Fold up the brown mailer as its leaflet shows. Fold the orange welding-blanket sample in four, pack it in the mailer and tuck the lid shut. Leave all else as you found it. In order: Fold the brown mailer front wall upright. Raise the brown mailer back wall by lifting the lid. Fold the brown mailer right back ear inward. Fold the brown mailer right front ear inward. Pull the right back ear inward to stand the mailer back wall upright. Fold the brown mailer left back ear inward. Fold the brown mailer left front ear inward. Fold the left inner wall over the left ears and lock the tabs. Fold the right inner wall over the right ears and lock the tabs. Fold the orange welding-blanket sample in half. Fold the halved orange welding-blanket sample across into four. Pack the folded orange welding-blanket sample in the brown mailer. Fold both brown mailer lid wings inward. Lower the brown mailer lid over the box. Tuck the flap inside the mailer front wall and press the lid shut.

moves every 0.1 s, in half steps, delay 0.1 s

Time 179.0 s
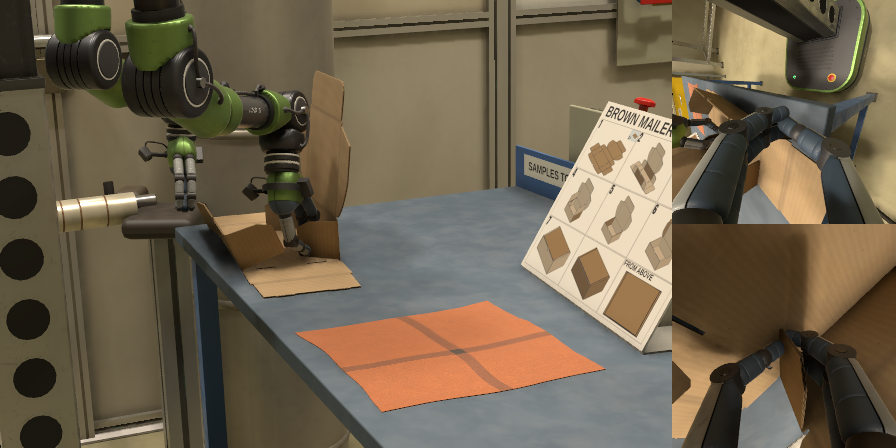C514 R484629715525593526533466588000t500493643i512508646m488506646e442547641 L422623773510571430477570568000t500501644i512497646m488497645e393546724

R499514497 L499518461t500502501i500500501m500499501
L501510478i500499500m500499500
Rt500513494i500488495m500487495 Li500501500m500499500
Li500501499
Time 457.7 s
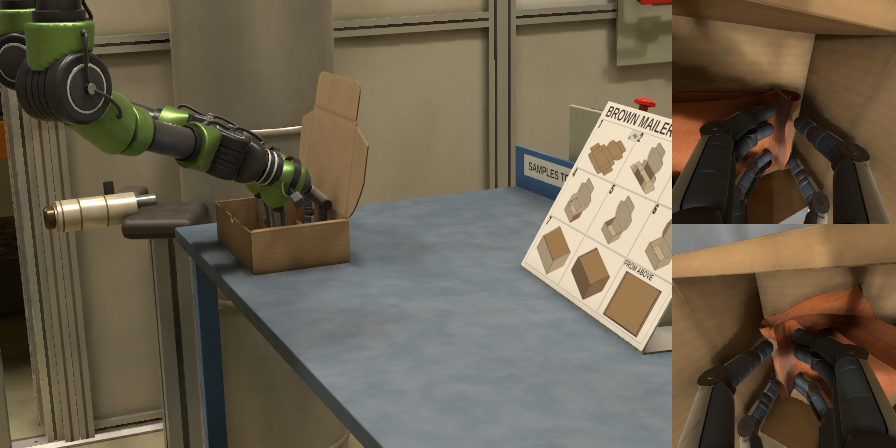C514 R485626723534589529415543468024t500479646i512520647m488519647e405547638 L479626740545589500585457531022t500521646i512481647m488481647e362547745

R500476500504500493500i500508500 L500476500
R501470498i500501500 L499470502502500496500
R499466497i500495499 L496466503
R497458496 L495458502
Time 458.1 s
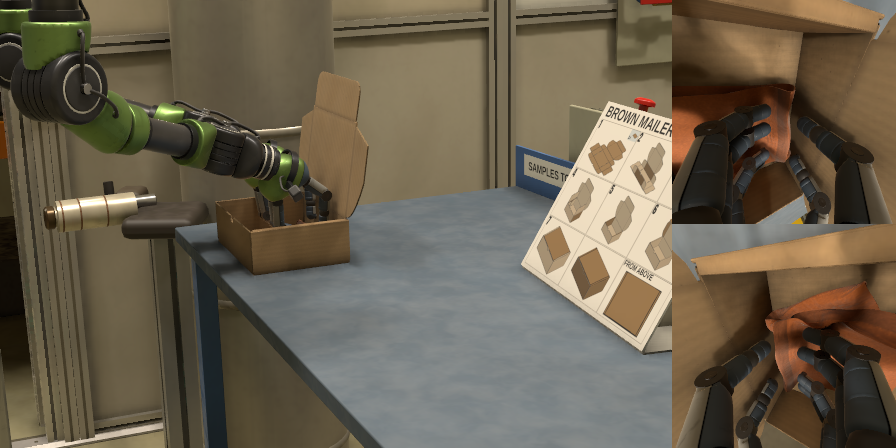C514 R486622723537587531417547469031t500477646i512528647m488522647e404547636 L479622740549587501583453531028t500523646i512478647m488478647e360547746

R495452493 L492452502
R489444487499500502500i500498500 L485444503499500502500
R484440484498500504500 L478440502
R478438481498500504500 L472438501498500504500
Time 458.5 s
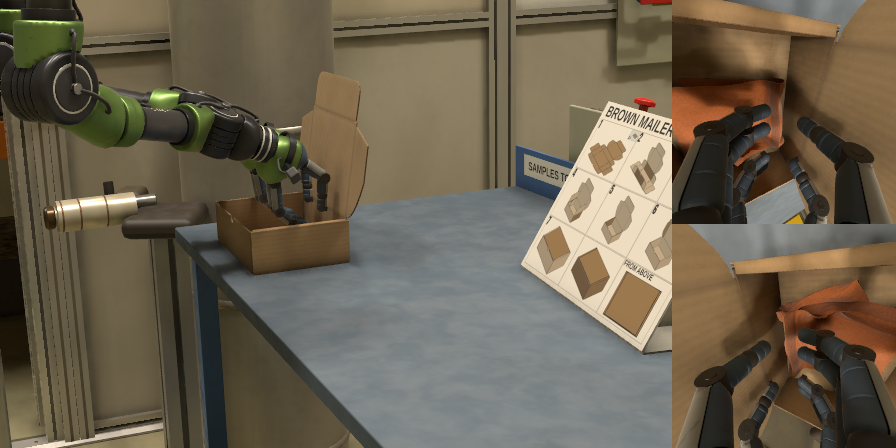C514 R485613721537588531417546469029t500477646i512523646m488522647e402546633 L478613740548588501583454531028t500523646i512477647m488478647e356547746

R474442477498500504500 L466442500497500505500
R476452478497500505500 L467452502499500506500
R479462479 L470462501499500506500
R487478486498500504500 L481478501
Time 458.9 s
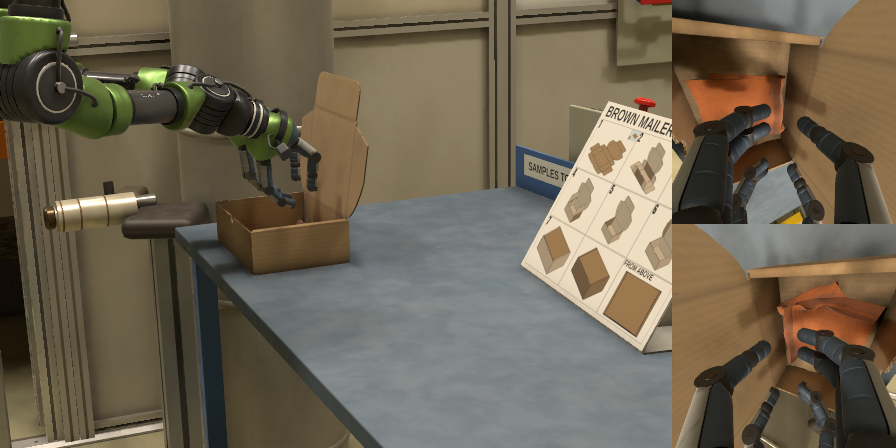C514 R481605718535589530416544469029t500477646i512523647m488522647e398545627 L473605741546589500584456531028t500523646i512477647m488478647e349546747

hold
L497498501
hold
hold
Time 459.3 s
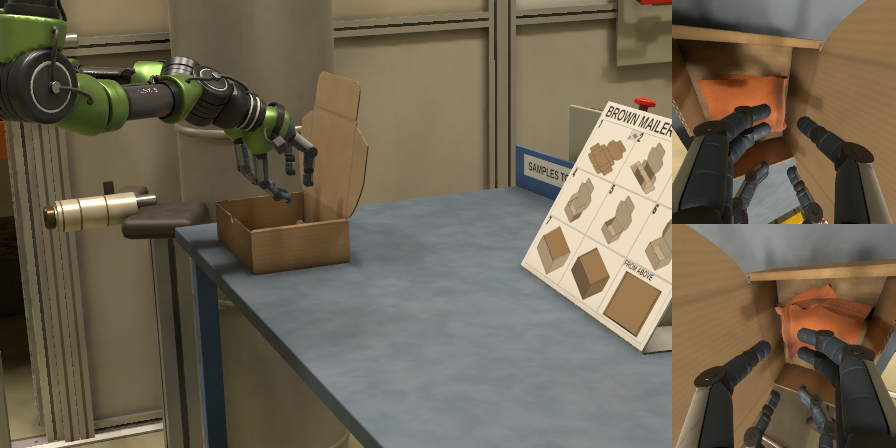C514 R480602716534590529415542468029t500477646i512523647m488522647e397545625 L471602741544590500585458531028t500523646i512477647m488478647e347545747

R500498496501508503500t500498500i500501500m500502500 L497494505499500502500
R500498491502516505500t500496500i500503500m500504500 L493486512496500503500m500499500
R501496485501526507500 L489476519494498506500
R501496482500534509500t500497500i500503500m500503500 L487470525493498508500
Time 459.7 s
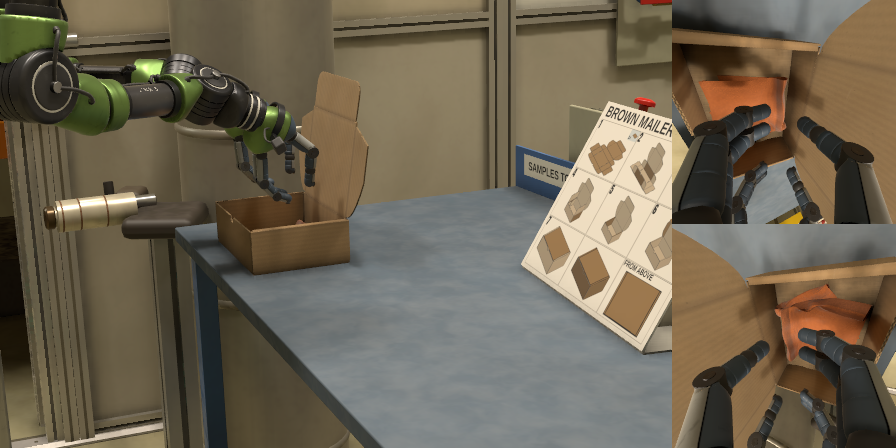C514 R480602715533590528413541473033t500474646i512524647m488524647e397545626 L470601742543590499585459532029t500523646i512477647m488478647e346545747

R503494479500538509500t500496500i500504500m500504500 L487468527492498510500
R503494479500540512500i500504500 L486468529492498510500t500501500i500499500
R504494477500540512500t500495500i500505500m500505500 L486466529492498510500
R501496478500540512500t500497500 L485466531492498510500
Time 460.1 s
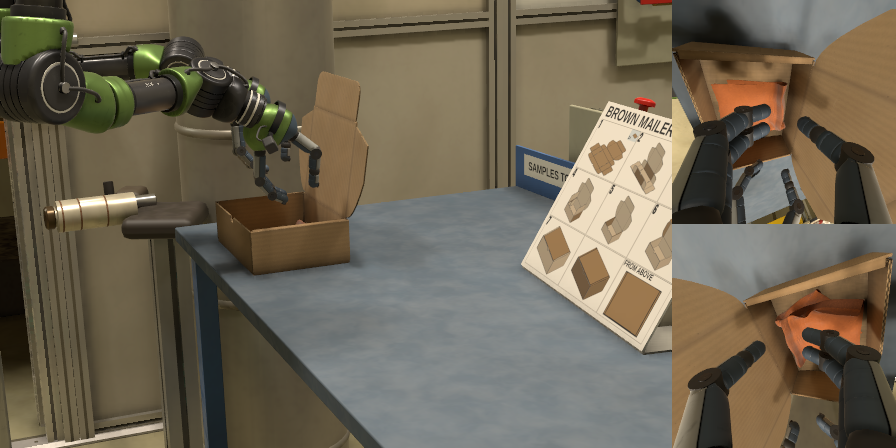C514 R481601712533592520406535494041t500470646i512529647m488528647e399545627 L468596747538592495587466535029t500524646i512477647m488477647e345545745

R501496478500540512500t500495500i500505500m500505500 L485466531492498511500
R503496479500540512500t500497500 L486466529493498512500m500499500
R504496477500540512500t500495500i500505500m500505500 L486466529494498511500
R504496477499538511500 L488466530494498511500
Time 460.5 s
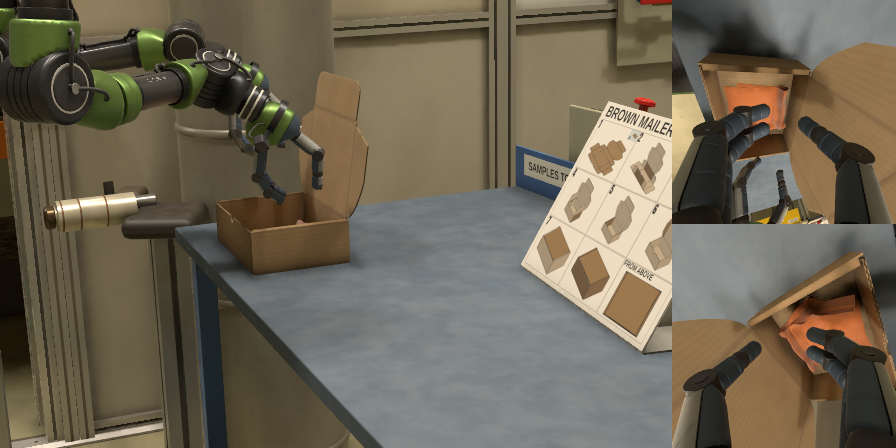C514 R481601707530594513406528517050t500466646i512533647m488533647e401546630 L466590752532594491589473537030t500524646i512477647m488477647e346545743

R503498479499538511500t500495500i500505500m500506500 L490468531492496510500
R502500480499540511500m500504500 L493466530492496511500t500501500
R504504484500540512500t500495500i500505500m500505500 L497468530492496511500
R504508484500540512500 L501468530492498511500
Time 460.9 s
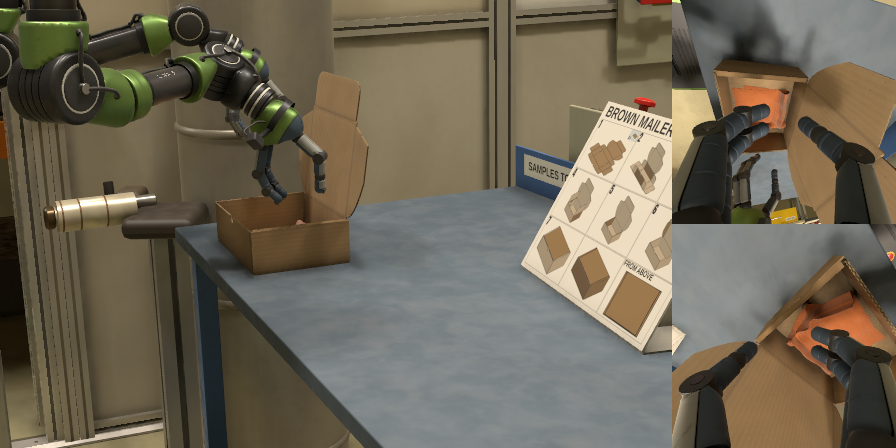C514 R482601704527596506411522539060t500461646i512538647m488538647e404547634 L464584758526596487589481540031t500525646i512476647m488476647e349546742

R505510487500540512500t500495500i500505500m500505500 L505468532492498511500
R503510486500540512500 L507468533492498511500i500499500
R502510488500538512500t500495500i500505500m500505500 L508466532492498511500
R503510486500538512500i500504500 L508468532492498511500
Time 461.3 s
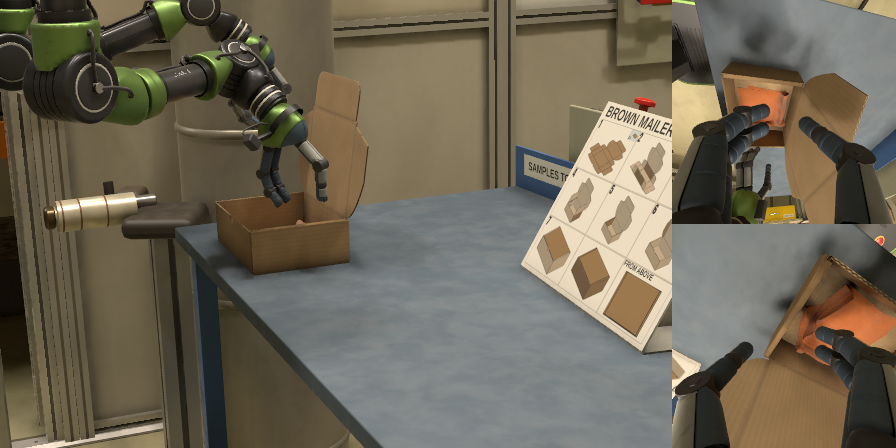C514 R483603702521598502420516558069t500456646i512542647m488542647e407547640 L465579763521596483590488542032t500525646i512476647m488476647e356547742

R503510486500538512500t500495500i500505500m500505500 L508468532493498512500
R503510486499540511500i500504500m500504500 L509468533494496511500t500501500i500499500m500499500
R505510487499540511500t500495500i500505500m500505500 L510470531494496511500
R505510487500540512500t500496500i500504500m500504500 L513472530492496511500
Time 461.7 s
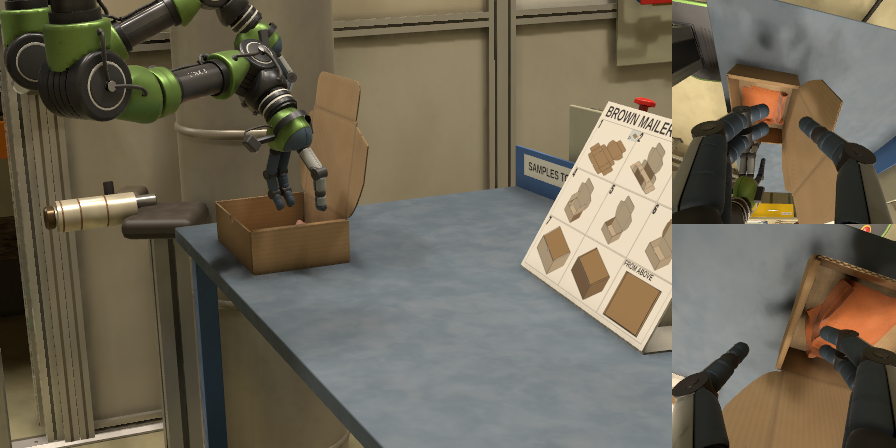C514 R483605699514599497437511577079t500451646i512548647m488548647e411547645 L467573769514597478590497544033t500526646i512475647m488476647e365547745

R503512486500538512500t500495500i500505500m500505500 L517476528492498511500
R503518486500536512500 L522482526492498510500
R502532488500530509500 L527488522492498510500
R502544492501526507500 L532494520493498508500
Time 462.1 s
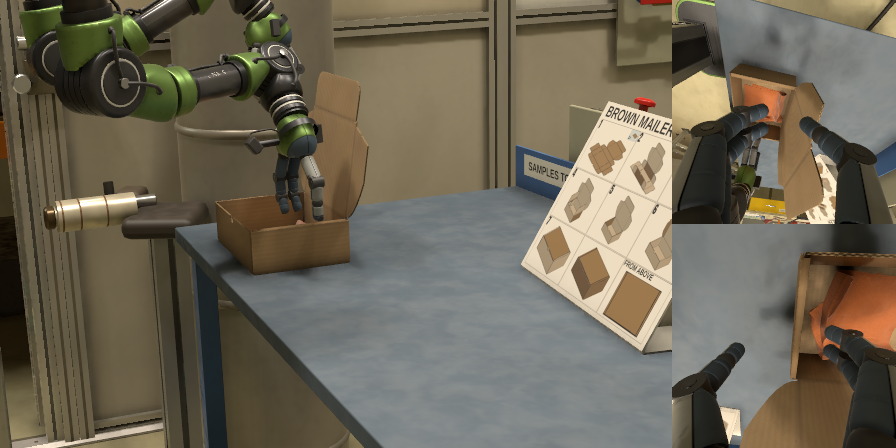C514 R484607697507600495453507588088t500447646i512552647m488552647e415547650 L469570773509596474589504545034t500526646i512475647m488475647e374547749

R499556493500518504500 L536498518493498508500
R500560496500512504500 L539500517495498509500
R499564497 L541502516495498509500
R498562499 L540502515495498509500
